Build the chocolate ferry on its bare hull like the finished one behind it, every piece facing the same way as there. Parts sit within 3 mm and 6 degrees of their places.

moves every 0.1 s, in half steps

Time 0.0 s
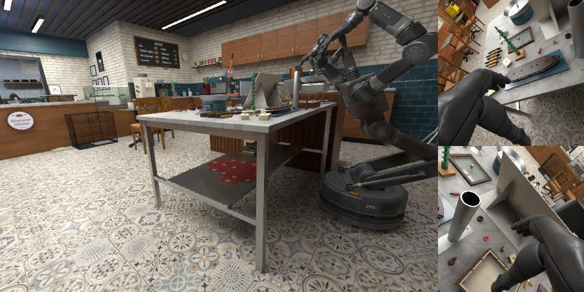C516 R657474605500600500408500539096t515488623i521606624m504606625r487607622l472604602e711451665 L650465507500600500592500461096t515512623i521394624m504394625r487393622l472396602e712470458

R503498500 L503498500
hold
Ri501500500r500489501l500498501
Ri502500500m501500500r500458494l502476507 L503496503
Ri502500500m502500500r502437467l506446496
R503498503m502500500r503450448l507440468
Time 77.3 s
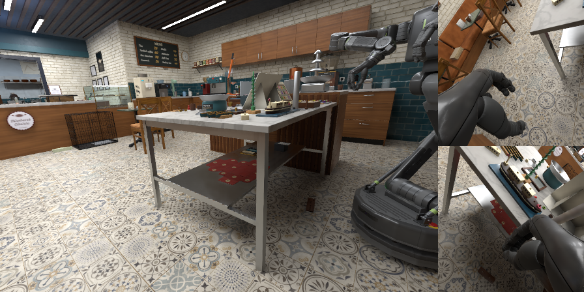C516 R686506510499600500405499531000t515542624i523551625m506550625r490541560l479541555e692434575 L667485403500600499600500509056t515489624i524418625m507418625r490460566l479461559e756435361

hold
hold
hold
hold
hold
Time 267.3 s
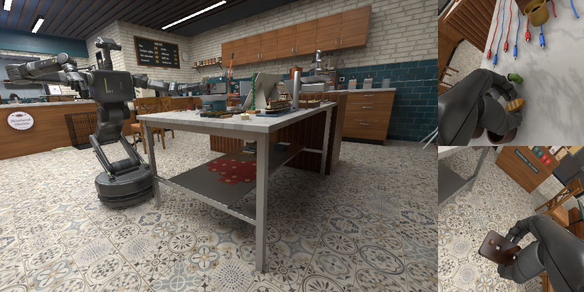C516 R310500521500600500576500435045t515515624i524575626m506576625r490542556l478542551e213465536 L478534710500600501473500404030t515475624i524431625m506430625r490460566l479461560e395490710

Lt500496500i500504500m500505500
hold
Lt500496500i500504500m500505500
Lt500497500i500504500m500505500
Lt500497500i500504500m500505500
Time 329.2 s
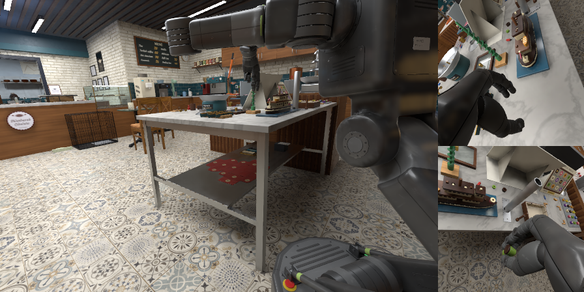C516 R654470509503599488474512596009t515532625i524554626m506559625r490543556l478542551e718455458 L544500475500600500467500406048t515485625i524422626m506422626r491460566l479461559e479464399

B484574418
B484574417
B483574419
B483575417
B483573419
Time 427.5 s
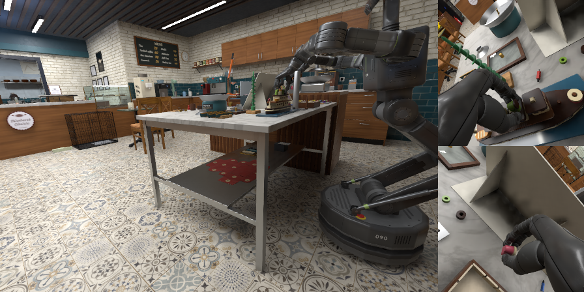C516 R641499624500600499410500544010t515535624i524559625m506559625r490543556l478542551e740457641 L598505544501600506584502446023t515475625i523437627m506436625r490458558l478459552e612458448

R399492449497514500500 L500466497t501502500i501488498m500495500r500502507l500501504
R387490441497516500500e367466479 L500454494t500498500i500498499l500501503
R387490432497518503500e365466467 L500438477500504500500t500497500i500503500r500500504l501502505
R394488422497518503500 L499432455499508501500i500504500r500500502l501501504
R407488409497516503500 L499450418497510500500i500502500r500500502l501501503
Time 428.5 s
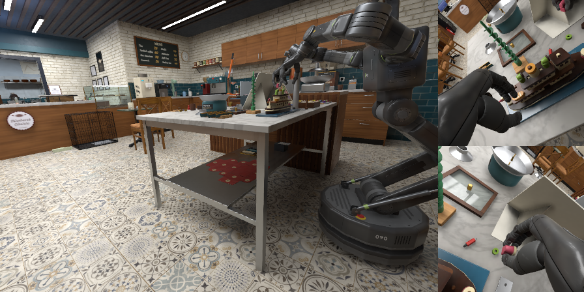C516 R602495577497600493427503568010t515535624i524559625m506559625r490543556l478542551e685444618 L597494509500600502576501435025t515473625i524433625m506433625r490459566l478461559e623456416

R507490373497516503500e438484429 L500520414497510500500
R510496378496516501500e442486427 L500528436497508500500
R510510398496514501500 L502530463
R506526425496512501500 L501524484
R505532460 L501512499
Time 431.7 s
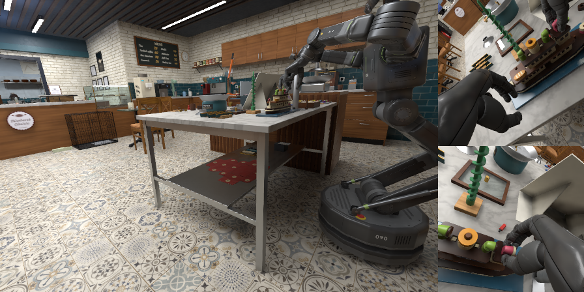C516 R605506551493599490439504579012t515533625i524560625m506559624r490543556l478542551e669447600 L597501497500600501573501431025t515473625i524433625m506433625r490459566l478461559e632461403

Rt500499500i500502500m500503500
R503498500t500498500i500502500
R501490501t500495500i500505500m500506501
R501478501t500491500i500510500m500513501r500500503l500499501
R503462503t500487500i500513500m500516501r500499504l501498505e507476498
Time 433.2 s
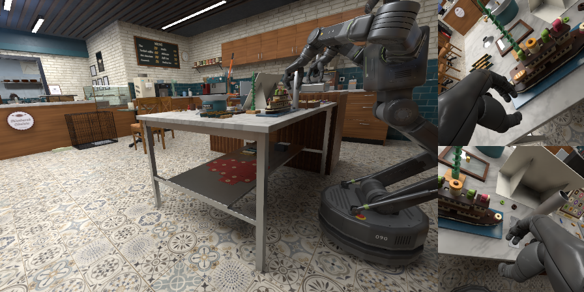C516 R646494537495600495451501587043t515517625i524576625m506576625r490540566l478539560e676423591 L597501497500600501573501431025t515473625i524433625m506433625r490459566l478461559e632461403

R600522549501512496500
R572522589501512496500
R541520613501510496500
R517518626503510494500
R506516626503512494500
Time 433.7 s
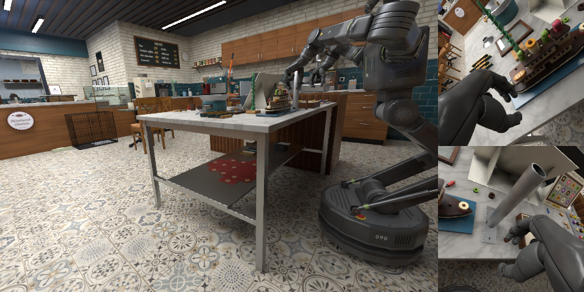C516 R658499562498600497459502591043t515517625i524576625m506576625r490540566l478539560e688423608 L597501498500600501573501431025t515473625i524433625m506433625r490459566l478461559e631461403

R500512623504512496500
R500514617503510497500e579530574
R500522595504508499500
R501530574504508499500
R502532541
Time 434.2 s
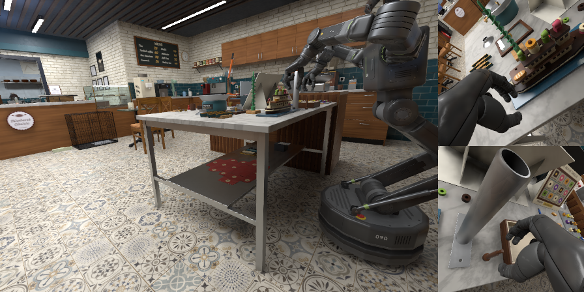C516 R657505586500600500467501594043t515517625i524576625m506576625r490540566l478539560e703431625 L597501497500600501573501431025t515473625i524433625m506433625r490459566l478461559e632461403

R502528518
R501516504
hold
hold
hold
R503506497t500506500i500495500m500496500
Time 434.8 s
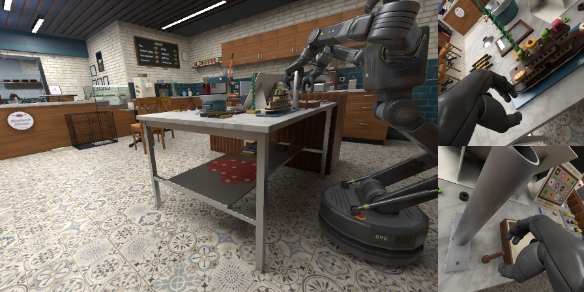C516 R657508587500600500467500594043t515517625i524576625m506576625r490540566l478539560e703434626 L597501497500600501573501431025t515473625i524433625m506433625r490459566l478461559e632461403

R503518494
R504536496t500506500i500495500m500495500
R503546497t500505500i500495500m500496500
R503546500t500505500i500495500m500496500
R501536501t500505499i500495500m500496500
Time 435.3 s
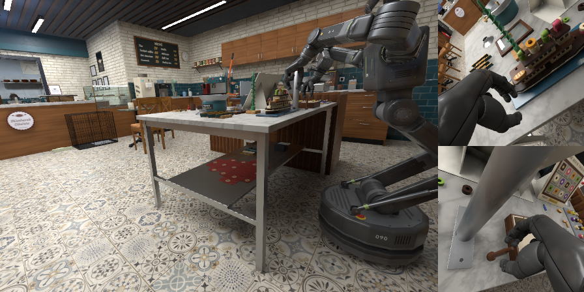C516 R657517586501600500467500594028t515526625i524568625m506569625r490540566l478539560e699439626 L597501497500600501573501431025t515473625i524433625m506433625r490459566l478461559e632461403

R501524501t500506499i500495500m500496500
R503516500t500505500i500495500m500496500e493504499
R503508500i500495500m500496500
Rt500503500i500495500m500496500
Rt500504500i500495500m500496500
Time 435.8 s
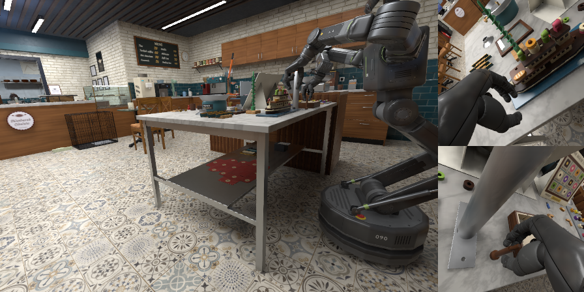C516 R657521586500600500467500594014t515532625i524560626m506563625r490540566l478539560e697440626 L597501497500600501573501431025t515473625i524433625m506433625r490459566l478461559e632461403

Rt500505500i500494500m500495500
Rt500504500i500494500m500495500
Rt500505500i500494500m500495500
Rt500501500i499498500m500499500
Rt500506498i499497499m500499499l501500499
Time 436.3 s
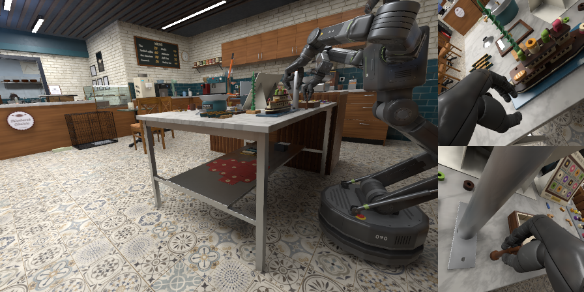C516 R657521586500600500467500594005t515536625i524554626m506558626r490540566l478539560e697440626 L597501497500600501573501431025t515473625i524433625m506433625r490459566l478461559e632461403

Rt501511496i498496498m500497498r500500497l501500497
Rt501513495i498495497m500495497
Rt502511496m500494497r500500497l501500497
R503492500i499493497m500493497r500500497l500500498
R503482500l500500498
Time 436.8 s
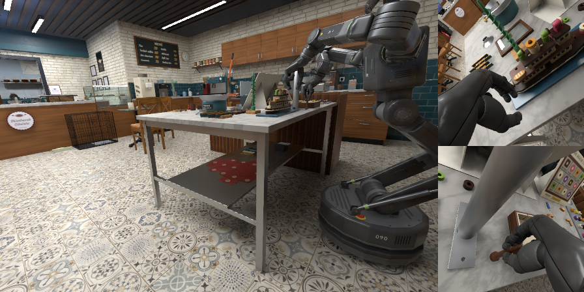C516 R657520586500600500467500594003t515538624i524554625m506558625r490540562l479540556e697440626 L597501497500600501573501431025t515473625i524433625m506433625r490459566l478461559e632461403

R503466497r500500497l500500498
R500450492499498501500
R494440469499494501500t501511497r500501497l500501498
R486438434500490500500e465454455
R479448401503488500500e431452427
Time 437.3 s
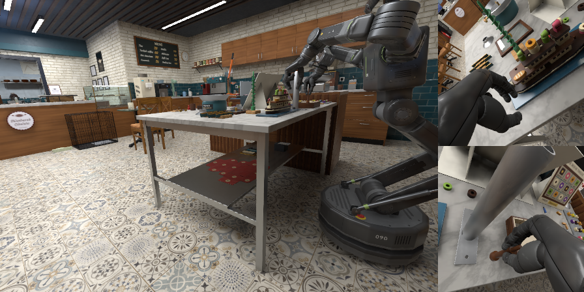C516 R656509580500600500464500593003t515538624i524553625m507558625r490540558l478540553e697433622 L597501498500600501573501431025t515473625i524433625m506433625r490459566l478461559e632461403

R473462379503486500500i498495498r500501499l500501498e412460406
R457476378500486500500e412476404
R436478391500486500500e424486409 L503496500
R411478425499486501500m499493497r499501499e445498430
R391478466499486501500e465508458
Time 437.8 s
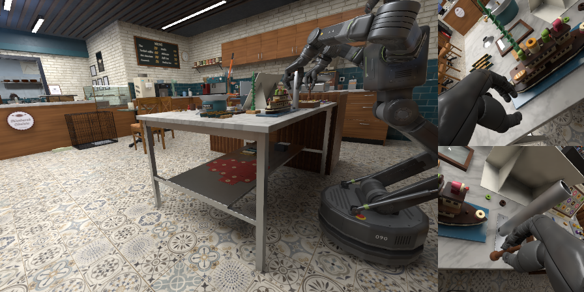C516 R643502553500600501453499588003t515538624i524553625m506558625r490541557l478541551e678427600 L597501497500600501573501431025t515473625i524433625m506433625r490459566l478461559e632461403

R377478506499486501500e480514483
R375482532500486500500e484518493
R387492538500488503500
R410512535500490503500
R440526525500492503500
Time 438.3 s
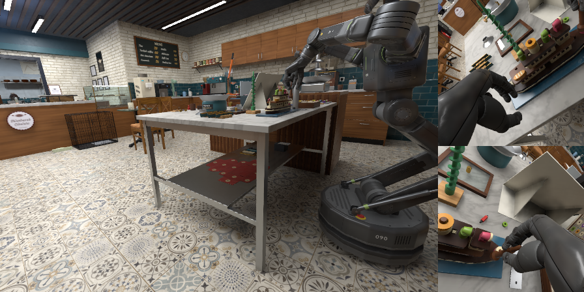C516 R614500556500600501444499583003t515538624i524553625m506558625r490542556l478541551e674432597 L597501497500600501573500431025t515473625i524433625m506433625r490459566l478461559e632461403

R471530516
R492524509
R501512504
hold
hold
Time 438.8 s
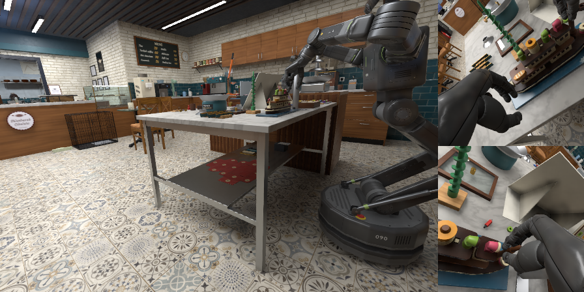C516 R610505558500600501442499582003t515538624i524553625m506558625r490542556l478541551e672436597 L597501497500600501573501431025t515473625i524433625m506433625r490459566l478461559e632461403

hold
R503502503
R504508501503500500500
R504512501504500499500
R503510500
R503508500
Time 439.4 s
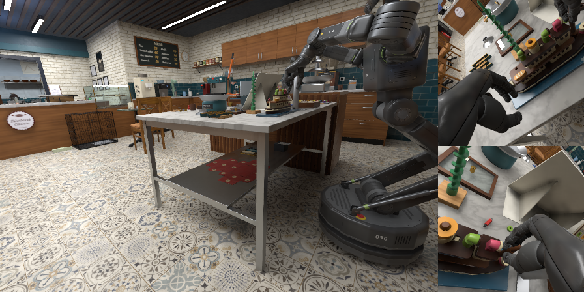C516 R610507558500600503442498582003t515538624i524553625m506558625r490542556l478541551e671437596 L597501497500600501573501431025t515473625i524433625m506433625r490459566l478461559e632461403

R504508501
R504510501
R503508503
R501508501
R501506501
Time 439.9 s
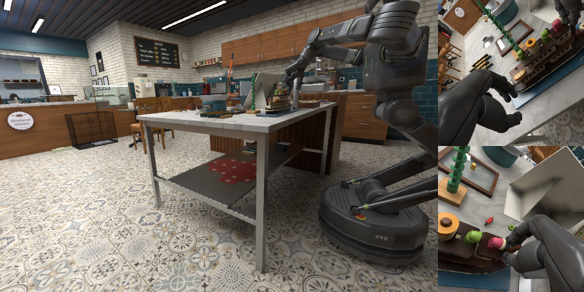C516 R610510558500600503442498582003t515538624i524553625m506558625r490542556l478541551e670438596 L597501497500600501573501431025t515473625i524433625m506433625r490459566l478461559e632461403

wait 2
Rt500507497i499497499m500495498r500501500
Rt500502500i500499500m500499500r500501500
R503498500t500499500i500501500m500501500r500499500
Rt500499500i500501500m500502500r500499500
R503490500t500498500i500502500m500502500e501488493
R503476500t500498500i500503500m500502500e504482493
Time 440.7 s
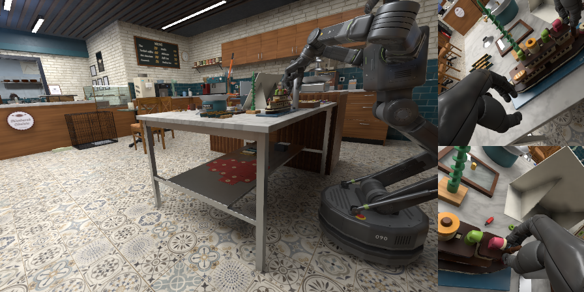C516 R610509558500600503442498582008t515535625i524555625m506560625r490541556l478541551e670438596 L597501497500600501573501431025t515473625i524433625m506433625r490459566l478461559e632461403

R503456500t500493500i500509500m500507500r500499502l500499501
R504440501t500489500i500514500m500512500l501497503
R501410504t500485500i500517500m500515500r500499506l501498505
R503388506m500509500r500500504
R504370510500502500500r500500503e532444495
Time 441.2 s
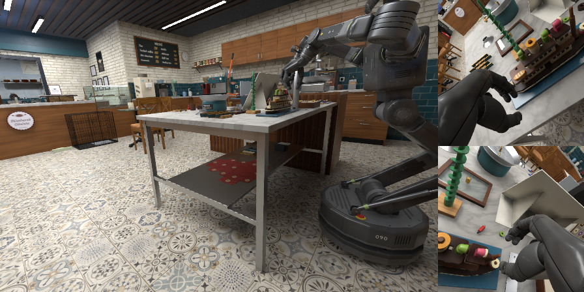C516 R610489558500600503442498582040t515520625i524574625m506575625r490540562l479539556e675430596 L597501497500600501573501431025t515473625i524433625m506433625r490459566l478461559e632461403

R509368517r500500502l500500502e537444497
R510366530r500500502e540450502
R515370542r500500502l500500502e543456508
R521378556r500500502e547460515
R525388569r500500502l501500502e550468523
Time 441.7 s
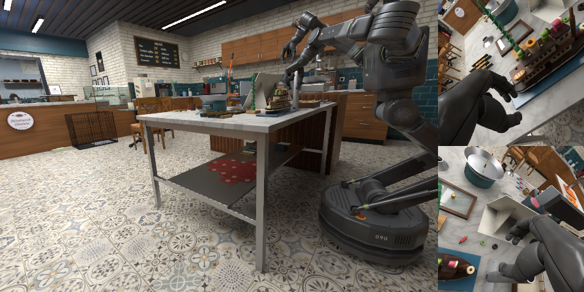C516 R613457568500600503443498582042t515518625i524575625m506575625r490540565l478539558e685417598 L597501497500600501573501431025t515473625i524433625m506433625r490459566l478461559e632461403

R530404587e553478535
R534420603500502500500e556488543
R538442615e559498551
R543460622e562508557
R543478625500500500500e562518560
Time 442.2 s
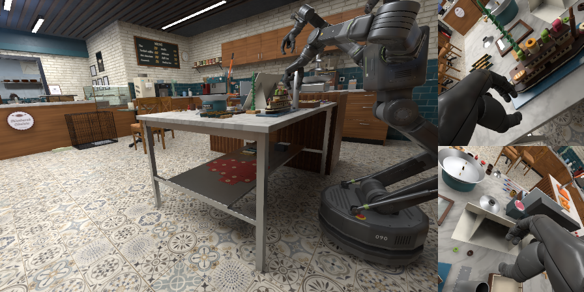C516 R621442595501600502444498583042t515518625i524575625m506575625r490540566l479539559e700415610 L597501497500600501573501431025t515473625i524433625m506433625r490459566l478461559e632461403

R544488629e562524560
R544496629500502500500e562530557
R546502628e559532551
R547510627e559536549
R551518625500500500500e560536544
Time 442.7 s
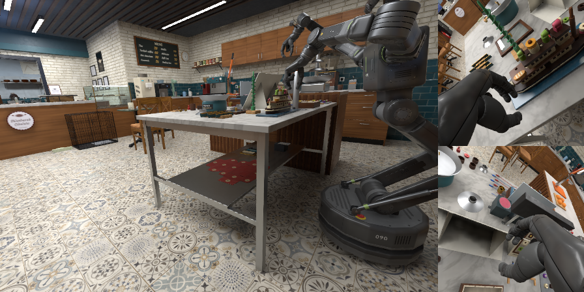C516 R631442627501600502444499583042t515518625i524575625m506575625r490540566l479539559e715422624 L597501497500600501573501431025t515473625i524433625m506433625r490459566l478461559e632461403

R554530619
R557540617
R557550608500502500500
R558560604
R561570595e565554527
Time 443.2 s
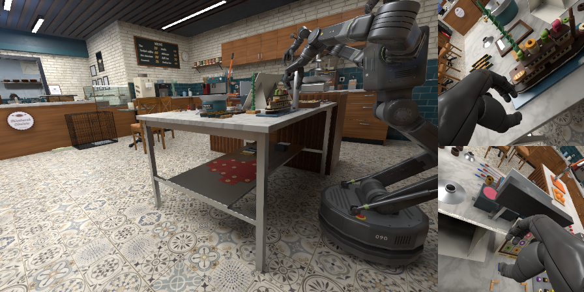C516 R644455655501600501445499583042t515518625i524575625m506576625r490540566l479539559e729435635 L597501498500600501573501431025t515473625i524433625m506433625r490459566l478461559e632461403

R564578590
R563582584
R562584580
R562586580500502500500
R563588578
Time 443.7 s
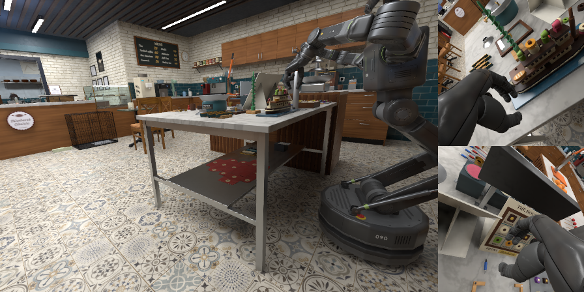C516 R659476677501600501445500584042t515518625i524575625m506576625r490540566l479539559e745450639 L598501498500600501573501431025t515473625i524433625m506433625r490459566l478461559e632461403

R563586578
R562586577
R562586580
R561586578499500501500
R561584578
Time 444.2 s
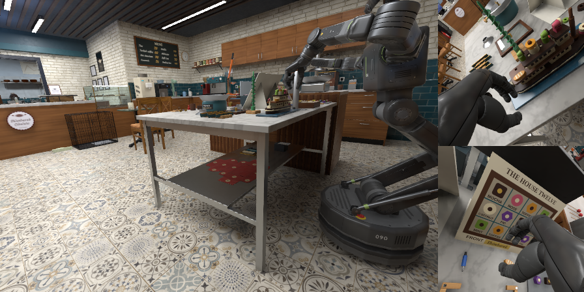C516 R674499697501600500445500584042t515518625i524575625m506576625r490540566l479539559e755461639 L598501498500600501573501431025t515473625i524433625m506433625r490459566l478461559e632461403

R563586578500502500500
R562584577e507510501
R558584573e497506503
R546576559e489504503
R533570541
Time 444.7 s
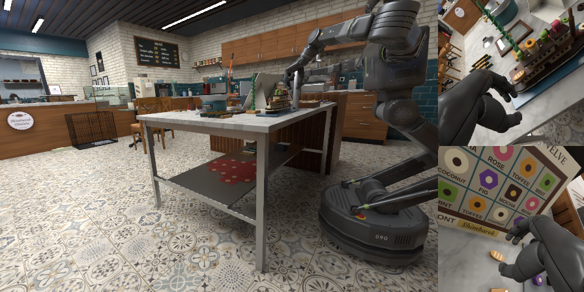C516 R687520715501600500446501584042t515518625i524575625m506576625r490540566l479539559e755464640 L598501498500600501573500431025t515473625i524433625m506433625r490459566l478461559e632461403

R519552524
R509536511
R501516501
hold
hold
hold
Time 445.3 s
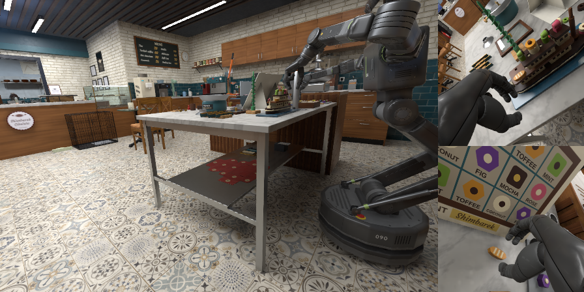C516 R689527718501600500446500584042t515518625i524575625m506576625r490540566l479539559e753465640 L598501498500600501573501431025t515473625i524433625m506433625r490459566l478461559e632461403

hold
hold
R500496494
hold
R499494496
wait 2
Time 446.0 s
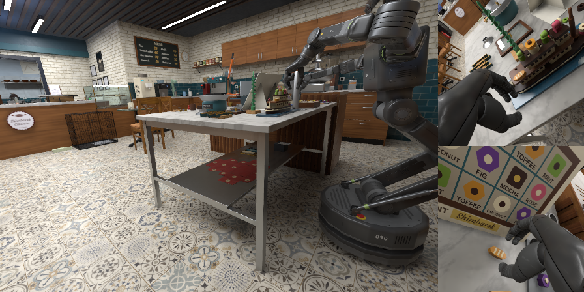C516 R688527718501600500446500584042t515518625i524575625m506576625r490540566l479539559e754465640 L598501498500600501573501431025t515473625i524433625m506433625r490459566l478461559e632461403

hold
R497506494499502501500t500503500i500497500m500497500
R496518490t500506500i500495500m500495500
R496528493i500495500m500495500
R499530496t500505500i500495500m500495500
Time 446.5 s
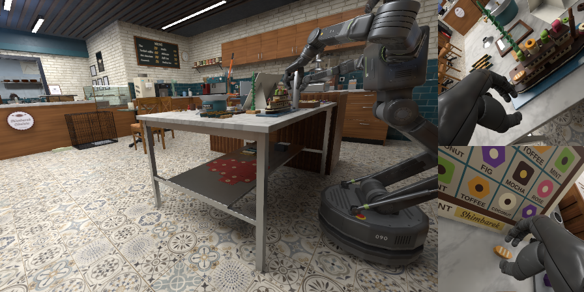C516 R688531717500600499447501585032t515524625i524570625m506570625r490540566l479539559e753465640 L598501498500600501573501431025t515473625i524433625m506433625r490459566l478461559e632461403

R501524499t500505500i500495500m500495500
R501516499t500505500i500495500m500495500
R500506497t500505500i500495500m500495500
Rt500505500i500495500m500495500
Rt500505500i500495500m500495500
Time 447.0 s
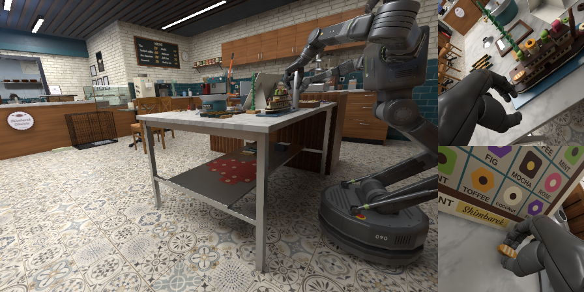C516 R688534717500600500447500585017t515531625i524562625m506563625r490540566l479539559e752466640 L598501498500600501573501431025t515473625i524433625m506433625r490459566l478461559e632461403

Rt500505500i499495500m500495500
Rt500501500i499494500m500495500
Rt501505498i499498499m500498499
Rt501510497i499497499m500497498r500500498l500501498
Rt502515495i499497498m500497497r500500497l501500497
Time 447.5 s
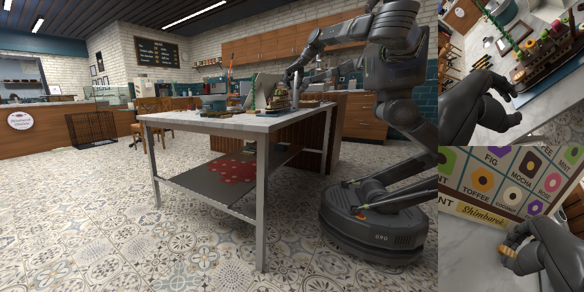C516 R688534717500600500447500585013t515532624i523560626m506561626r490540565l479539558e752466640 L598501498500600501573500431025t515473625i524433625m506433625r490459566l478461559e632461403

Rt501513496i499495498m500495497r500500497l501500497
Ri499493498m500494498r500500497l501500497
Rr500500497
R501492499r500500497l500500498
R501482499r500500497l500500498
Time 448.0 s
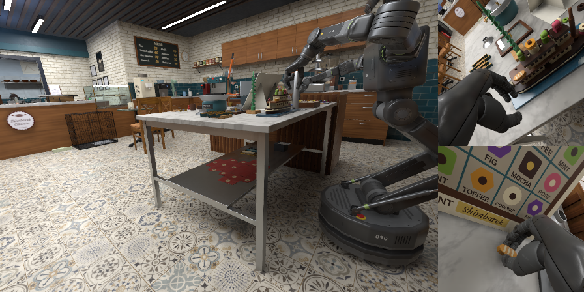C516 R688534717500600500447500585012t515534624i524561626m506561626r490540560l479539554e752466640 L598501498500600501573500431025t515473625i524433625m506433625r490459566l478461559e632461403

R500468497
R500456497r500501497l500501498
R500444497
R501434499
R500436497
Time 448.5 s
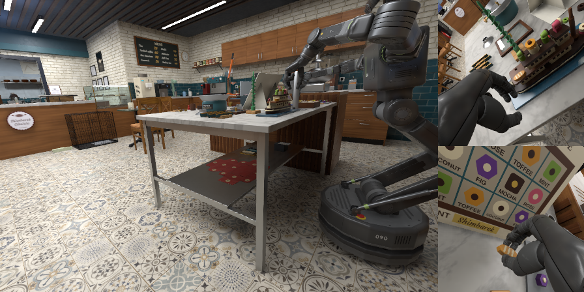C516 R688522717500600500447500585012t515533624i524560626m506561626r490541557l479540552e754465640 L598501498500600501573501431025t515473625i524433625m506433625r490459566l478461559e632461403

R500450497r499501499l500501499
R500470497
R501484499
Rm500493497r500502499
hold
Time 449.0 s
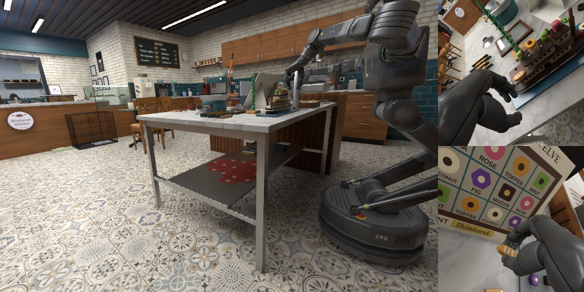C516 R688517717500600500447500585012t515533624i524560626m506561626r490543556l478541551e755464640 L598501498500600501573500431025t515473625i524433625m506433625r490459566l478461559e632461403

hold
B497501505
B488505518
L501498496500500500500 B477509537
B467512552
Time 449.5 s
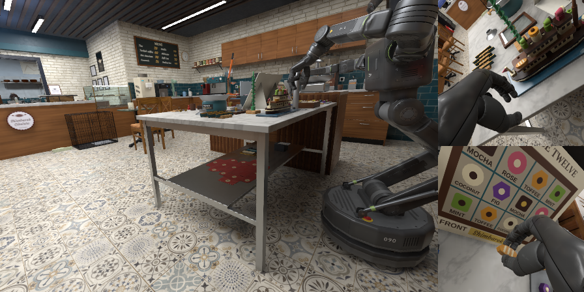C516 R677518709500600499441501581012t515533624i524560626m507561625r490543556l478541551e752464637 L603501484500600500578500437025t515473625i524433625m506433625r490459566l478461559e641461395

B462513559
B462513557
B468511548
B479507532
B492503514
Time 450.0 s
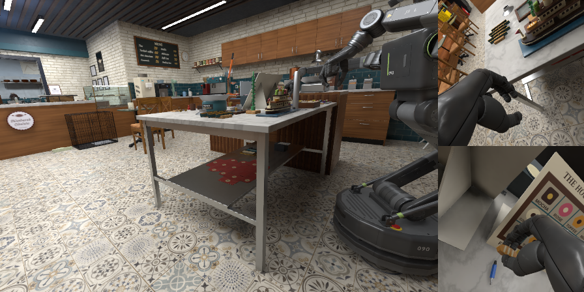C516 R658516686500600500428500570012t515533624i524560626m507561625r490543556l478541551e740464628 L622500452499600501587501451025t515473625i524433625m506433625r490459566l478461559e676461370

hold
Rt500511497
hold
hold
hold
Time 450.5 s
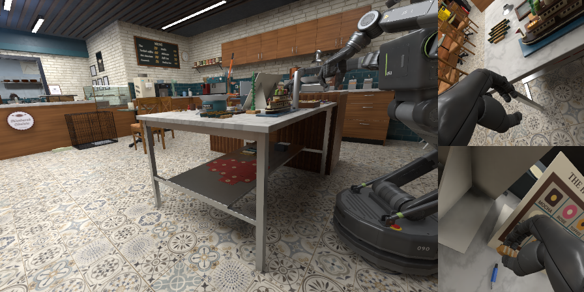C516 R656517687500600500428500570012t514533624i523560626m507560625r490543556l478541551e740464628 L621501453500600500587500451025t515473625i524433625m506433625r490459566l478461559e676461369

hold
hold
R499496496t502512497i500495498
R494492486
R485484469
